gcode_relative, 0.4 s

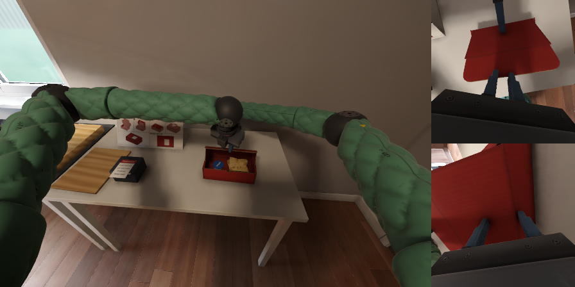R 809 -17 105, -72 4 -70, 69 -4 -72, 64. L 641 6 237, 36 -2 -93, -41 -90 -13, 22. Base. Head 5 38. Camera 151 8 645, 78 7 -62, 9 -100 0

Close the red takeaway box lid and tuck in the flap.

T1 G91 G1 X-0.1 Y0.8 Z0.6 A-0.1 B-0.2 C0.5 S63.7
T2 G91 G1 X-15.5 Y1.2 Z-36.5 A-0.5 B-13.9 C0.2 S21.7
